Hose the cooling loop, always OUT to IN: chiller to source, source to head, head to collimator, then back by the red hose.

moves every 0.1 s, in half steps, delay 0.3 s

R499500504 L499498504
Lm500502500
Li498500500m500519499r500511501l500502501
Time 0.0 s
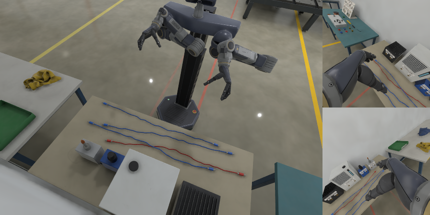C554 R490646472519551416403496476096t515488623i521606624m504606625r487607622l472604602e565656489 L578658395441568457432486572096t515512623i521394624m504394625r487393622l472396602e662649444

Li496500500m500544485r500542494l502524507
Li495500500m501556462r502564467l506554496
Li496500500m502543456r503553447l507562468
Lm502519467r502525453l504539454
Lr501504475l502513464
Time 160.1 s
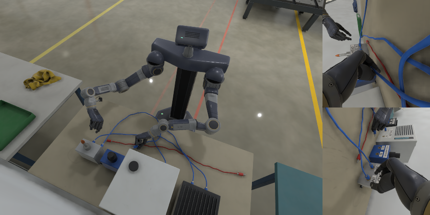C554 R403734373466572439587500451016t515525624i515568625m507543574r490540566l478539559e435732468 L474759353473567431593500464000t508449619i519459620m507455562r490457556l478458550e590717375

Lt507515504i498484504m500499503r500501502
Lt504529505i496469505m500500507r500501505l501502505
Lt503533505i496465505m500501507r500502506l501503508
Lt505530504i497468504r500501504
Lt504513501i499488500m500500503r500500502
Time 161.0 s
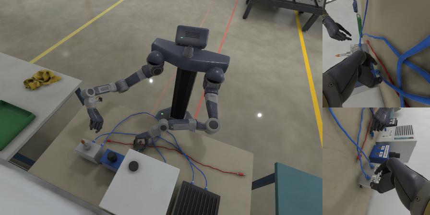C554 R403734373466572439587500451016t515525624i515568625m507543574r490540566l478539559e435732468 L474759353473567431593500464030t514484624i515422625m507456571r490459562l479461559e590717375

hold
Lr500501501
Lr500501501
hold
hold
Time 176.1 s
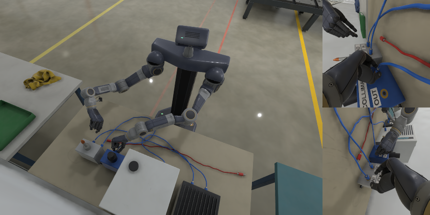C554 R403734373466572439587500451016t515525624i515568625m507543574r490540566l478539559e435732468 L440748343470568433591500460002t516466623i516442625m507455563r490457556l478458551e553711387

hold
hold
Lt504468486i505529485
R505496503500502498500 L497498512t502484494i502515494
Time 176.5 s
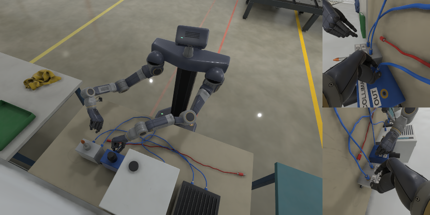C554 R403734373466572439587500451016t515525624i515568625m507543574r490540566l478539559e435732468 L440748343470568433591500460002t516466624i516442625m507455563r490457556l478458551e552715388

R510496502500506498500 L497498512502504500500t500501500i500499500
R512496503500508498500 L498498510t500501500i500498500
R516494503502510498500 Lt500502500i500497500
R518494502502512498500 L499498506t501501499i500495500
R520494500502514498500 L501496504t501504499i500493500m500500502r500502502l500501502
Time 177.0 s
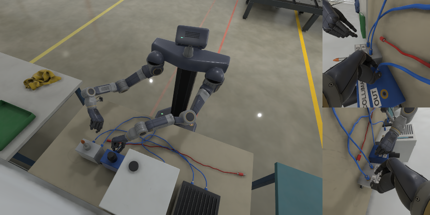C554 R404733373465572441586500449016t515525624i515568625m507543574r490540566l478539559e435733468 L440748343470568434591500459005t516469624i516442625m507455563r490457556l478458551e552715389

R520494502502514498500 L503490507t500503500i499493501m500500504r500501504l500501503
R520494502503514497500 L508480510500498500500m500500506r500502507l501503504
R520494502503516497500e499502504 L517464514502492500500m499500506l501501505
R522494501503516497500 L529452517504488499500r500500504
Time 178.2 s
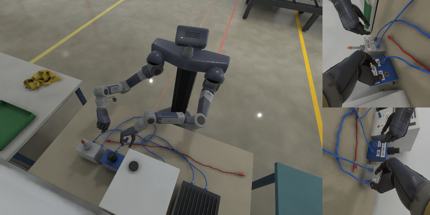C554 R415732373453578459565499424016t515525624i515568625m507543574r490540566l478539559e437738470 L464732347488576436599503485016t516475624i515431626m506456572r490459565l478461559e572712377

R521498498502516498500 L605492486513470499500m500500501
R521500498502516498500 L605496486512472501500e563508493
R519498498501514496500 L605498486510472500500e566506496
R519498498501514496500 L606498484508472500500
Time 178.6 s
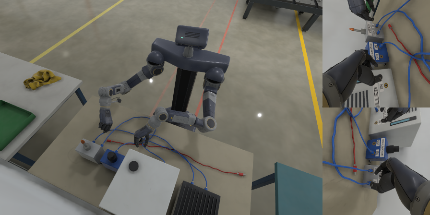C554 R419731373450580466555499417016t515525624i515568625m507543574r490540566l478539559e438738468 L487729345503582444599503510016t515475624i515431626m506456574r490460566l479461559e585714374

R519500496502514498500 L604498483506472499500
R519500496502516498500 L604500483506472499500
R519500496501516496500 L606500482506474499500e565510510
R519502496501514496500 L606500482506474501500e566510514
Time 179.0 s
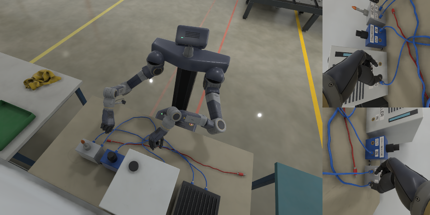C554 R423732372449581473545498411016t515525624i515568625m507543574r490540566l478539559e439738466 L510728342513586451595503531016t515475624i515431626m506456574r490460566l479461559e600717374

R519502496500514498500 L604502482504474501500e564512518
R517502496500514498500 L604502482504474499500
R517504496503516497500 L604502482504474501500
R518504494503516497500e501492486 L602504483502476500500
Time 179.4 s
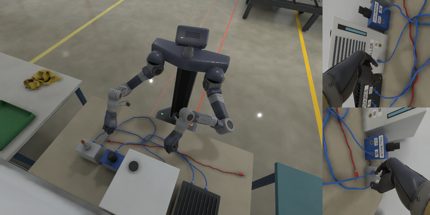C554 R427732371448583480534498406016t515525624i515568625m507543574r490540566l478539559e440739463 L533729338522588458587502549016t515475624i515431626m506456574r490460566l479461559e615720378

R518506494501514496500 L602504483502476500500
R515506495500514498500 L602504481502476500500e554510532
R517508496501514496500 L602504481502476500500e552508534
R518510494501516496500 L602506481502476500500e546512534
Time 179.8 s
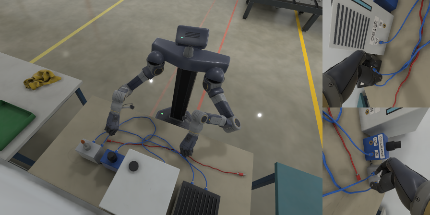C554 R430733370448584487523499403016t515525624i515568625m507543574r490540566l478539559e441738460 L556730334529589465576502565016t515475624i515431626m506456574r490460566l479461559e628724384

R516512493501516496500 L603508479500476500500e541516537
R516514493501514496500 L603510479500476500500e537512537
R516516493500514498500 L601512479502476500500e533510536
R516518493500516498500 L601516479502476498500e531510535
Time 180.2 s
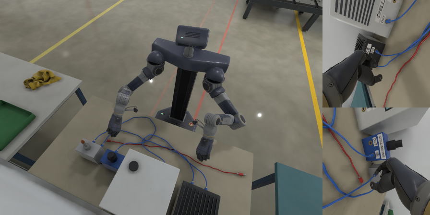C554 R434736369449586493512499401016t515525624i515568625m507543574r490540566l478539559e443738456 L579731329534590472563501578016t515475624i515431626m506456574r490460566l479461559e639726392

R516520493501514496500 L601518479500476498500
R514522493501514494500 L599520476500476500500
R512520492501512496500 L597526476500476498500
R510518494498510498500 L591530475498478498500
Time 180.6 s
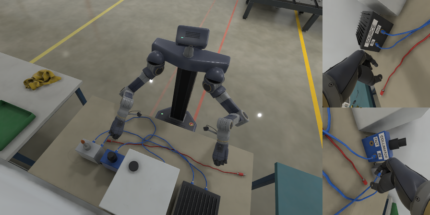C554 R437740367451587499500499400016t515525624i515568625m507543574r490540566l478539559e445739453 L602735324538590479547500588016t515475624i515431626m506456574r490460566l479461559e646729400

R507516495498508498500 L578530478498482498500e512508521
R505512497500506498500 L563528483498486498500e509504514
R502508498 L546522487498488498500
R502504500500502500500 L531520490500492498500
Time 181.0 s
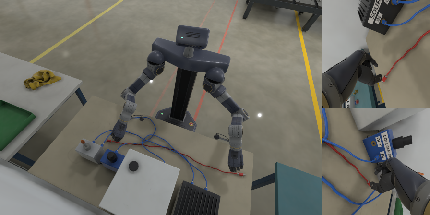C554 R440744365454589504491500400016t515525624i515568625m507543574r490540566l478539559e448741452 L623741319542590486531500595016t515475624i515431626m506456574r490460566l479461559e649732406

L518514494500496498500
R500500502 L511506498498498500500
L506502501498498500500
hold
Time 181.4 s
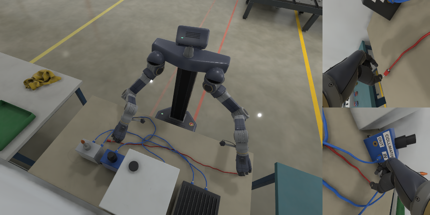C554 R441746364455589505489500401016t515525624i515568625m507543574r490540566l478539559e448741451 L632746315544589490524499597016t515475624i515431626m506456574r490460566l479461559e650733408

hold
hold
hold
hold
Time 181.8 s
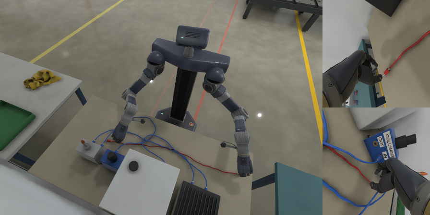C554 R441746364455589505489500401016t515525624i515568625m507543574r490540566l478539559e448741451 L633747315544589490523500597016t515475624i515431626m506456574r490460566l479461559e650733408

R497500503 L495496503
hold
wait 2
L500504502499498494500
L500510502499496487500
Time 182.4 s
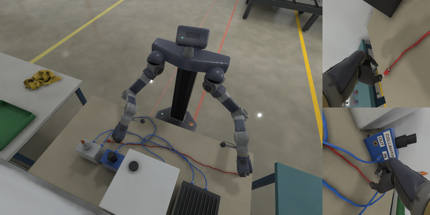C554 R440747365455589505489500401016t515525624i515568625m507543574r490540566l478539559e448741451 L633747315544589490523500597016t515475624i515431626m506456574r490460566l479461559e650733408

L500518502496496483500
L500522502495494476500
L500526500495492474500
L498530500495494474500
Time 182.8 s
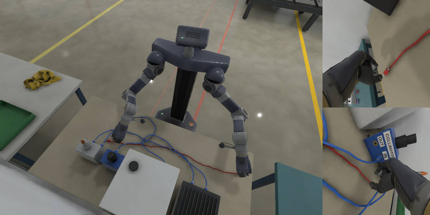C554 R440747365455589505489500401016t515525624i515568625m507543574r490540566l478539559e448741451 L633748315550586490521499598016t515475624i515431626m506456574r490460566l479461559e649734408

L500532502495496476500
L500528502496496481500e494506499
R499498504 L498524502497498487500
L500518502498498489500
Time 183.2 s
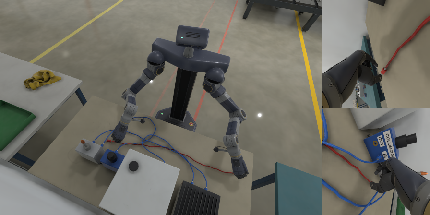C554 R440747365455589505489500401016t515525624i515568625m507543574r490540566l478539559e448741451 L634755315566575490516499599016t515475624i515431626m506456574r490460566l479461559e647737408

L499514504499498494500
L500510502498500498500
L500506502
Lt501500500
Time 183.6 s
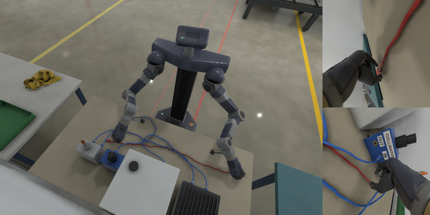C554 R440746365455589505489500401016t515525624i515568625m507543574r490540566l478539559e448741451 L634760315573568490514500599016t515475624i515431626m506456574r490460566l479461559e646739408

hold
hold
L503502503t501495500i500506500
L505502505502500500500
hold
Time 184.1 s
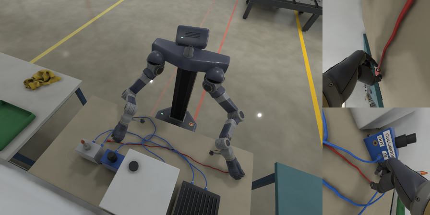C554 R440747365455589505489500401016t515525624i515568625m507543574r490540566l478539559e448741451 L634760315573567489515501599016t514475624i515431626m506456574r490460566l479461559e646739408

L503500503t501496500i501507500
Lt501496500i501507499
Li501508499
Lt500501500i500504499
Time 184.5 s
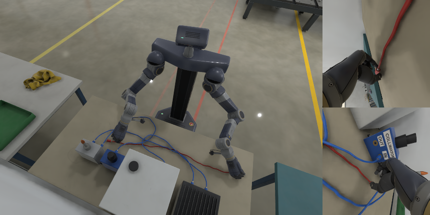C554 R440747365455589505489500401016t515525624i515568625m507543574r490540566l478539559e448741451 L634760315573567489515500599009t514470624i515436626m506456574r490460566l479461559e646739409

L501502504t501490497i502513496m500500499r500500499l500500499
Lt502479492i504523491m500500497r500500497l500500497
Lt504470488i506530486l501500497
Lm500500497r500500497
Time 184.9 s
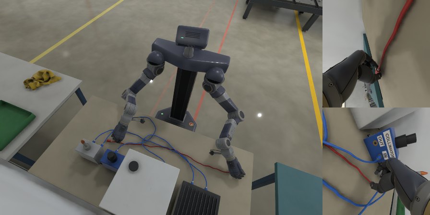C554 R440746365455589505489500401016t515525624i515568625m507543574r490540566l478539559e448741451 L634760315573567489515500599006t515469624i515439626m506456574r490460566l479461559e646739409

Lm500500497r500500497l501499498
Lm500500497l501500498
Lm500500497r500500497l500500498
Lm500500497r500499497l500500498
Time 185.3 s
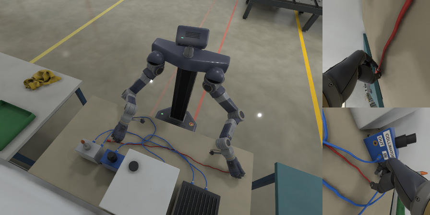C554 R440746365455589505489500401016t515525624i515568625m507543574r490540566l478539559e448741451 L635760315573567489515500599003t515467624i516441625m506456570r490460562l479460556e646739409

L502498502
L504494501m500500497r500499497l500499498
L510488500t503475490i505525489m500500497l500499498
L518480500t501483494i503517494r500499498
L535476497t500487496i502512496m500500497l500499499
L550476496m500499498r500499499l500499499
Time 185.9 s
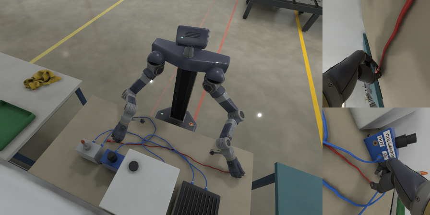C554 R440747365455589505489500401016t515525624i515568625m507543574r490540566l478539559e448741451 L635759315573567489515500599003t516467624i516442625m506456566r490459558l479460553e646738409

L546480496r500499499
L533488497
L521494498e509490504
L514496501
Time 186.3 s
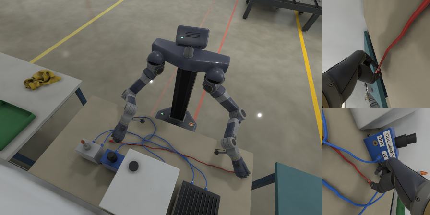C554 R440746365455589505489500401016t515525624i515568625m507543574r490540566l478539559e448741451 L644755314573567490514500599004t516468624i516441626m507455563r490458556l478459551e650736411

L508496502
hold
hold
hold
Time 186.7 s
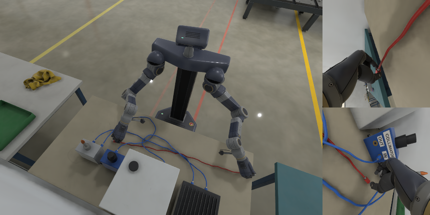C554 R440746365455589505489500401016t515525624i515568625m507543574r490540566l478539559e448741451 L648754313573567489515500599005t516468624i516441626m507455563r490458556l478458551e651735411

R498504502501502506500
R496510501501504513500
R493518503502504517500
R493522503503504523500
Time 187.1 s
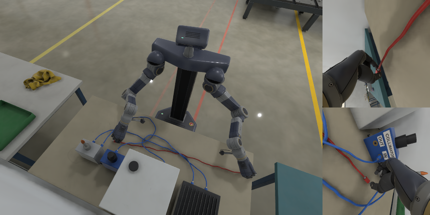C554 R440747365453588506488500401016t515525624i515568625m507543574r490540566l478539559e448741451 L648754313573567489515500599005t516468624i516441626m507455563r490458556l478458551e651735411

R491528502503506525500 Lt499486495r499499500
R491532502503508525500
R491532502503506523500
R495528503502504519500
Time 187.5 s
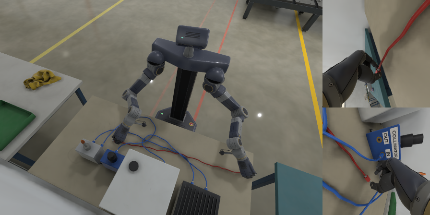C554 R438751365440579510484500401016t515525624i515568625m507543574r490540566l478539559e450743452 L648754313573567489515500599005t516468624i516441626m507455563r490458556l478458551e651735411

R497522503501502515500
R497520503502500511500
R498516502
R500512502502500502500
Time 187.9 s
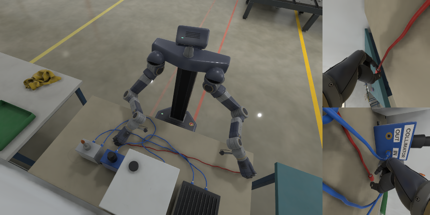C554 R437757365429569513481499402016t515525624i515568625m507543574r490540566l478539559e451746453 L648754313573567489515500599005t515468624i516441626m507455563r490457556l478458551e651735411

R500508502500500502500
hold
hold
Rt501504500i500497500
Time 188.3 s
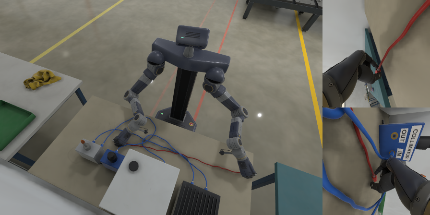C554 R436760365427567514481499402016t514525624i515568625m507543574r490540566l478539559e452747453 L648754313573567489515500599005t515468624i516441626m507455563r489457556l478458551e651735411

Rt501505500i500496500
R500500502
Rt501505500i500496500e495492497
Rt501504500i500496500
R497500503t501504500i501496500
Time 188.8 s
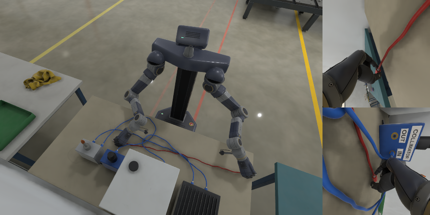C554 R436760365427567514481499402011t514528624i515565625m507543574r490540566l478539559e452747453 L648754313573567489515500599005t515468624i516441626m507455563r489457556l478458551e651735411

Rt501505500i501495500
Rt501501500i500499500
Rt502512496i502487496m500500498r500500499l500500499
Rt503524491i504476491m500500497r500500497l501500497
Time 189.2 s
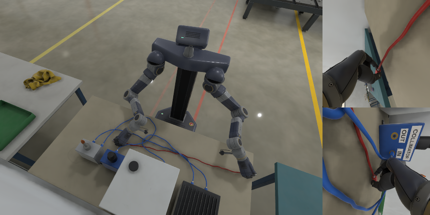C554 R436760365427567514481499402006t515532625i516562626m507543574r490540566l478539559e451746454 L648754313573567489515500599005t515468624i516441626m507455563r489457556l478458551e651735411

Rt504531487i506470486
Rm500500497r500500497
R500500502m500500497r500500497l501501497
Rm500500497
Rm500500497r500500497
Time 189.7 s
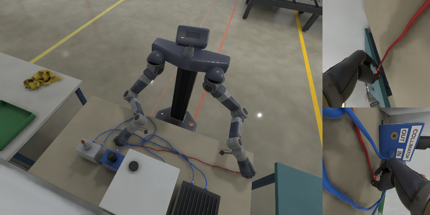C554 R436760365427567514481499402003t515533624i516560625m507543572r490540563l479539557e451746454 L648754313573567489515500599005t515468624i516441626m507455563r489457556l478458551e651735411

Rm500500497r500501497l500500498
hold
Rm500500497r500501497l500500498
hold
hold
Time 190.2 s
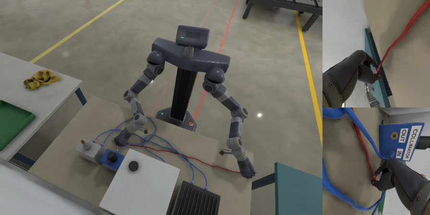C554 R436760365427567514481499402003t515533624i516559625m507544566r490541558l479540553e451746453 L648754313573567489515500599005t515468624i516441626m507455563r489457556l478458551e651735411

R500498502m500501498r500501499l500501499 L500492502
R500494502 L500484502
R501486504500498500500 L499468504
R503476505500496500500t502523491i504479491m500501499r499501499l500501499 L499450506500502500500
R503466507500494500500t500515496i502487496 L502430511502506502500
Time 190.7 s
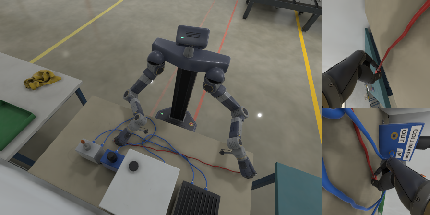C554 R436759365427567514481499402003t516533624i516559625m507544564r490542557l478541551e451746453 L648752313573567489514500599005t515468624i516441626m507455563r489457556l478458551e651734411

R507456508502492500500r500501499 L504418517501510504500
R511452506500488500500 L510418529503518507500e531464519
R513450505500482500500r500501500 L514428540504528511500t501483494i503515494
R511458506500482500500t501516494i503485494 L510448547505532513500t501480493i503518493
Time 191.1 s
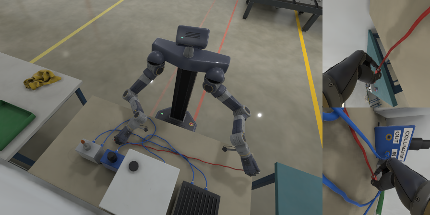C554 R437753366427567511485500401005t516533625i516560625m507545563r490542556l478542550e450744453 L648739315572568486519500598005t515468624i516441626m507455563r489457556l478458551e654729410

R511468504500484500500 L502468547505534513500t502477491i504521491
R512476503500482500500t500514495i502486495 L484480546504534511500t502475490i504523490
R512480501500482500500 L466488544506534511500t502473488i504526488
R514484501500482500500 L446492544508534510500t503472488i501528486e506504520
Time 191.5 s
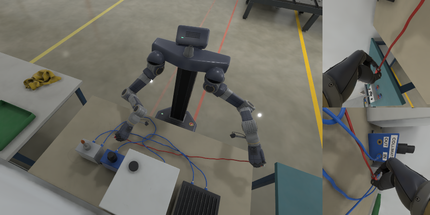C554 R441743366426567501499500400004t517533625i516560625m507545563r490543556l478542550e447742454 L650727324561575474541499591004t515467624i517441626m507455563r489457556l478458551e661725420

R514488501500480500500 L430496542508534510500e505500513
R514490501498480498500 L417498542508534510500i505527487
R513490499498482498500 L408500539506532510500
R513492499500482500500 L401504534507532508500
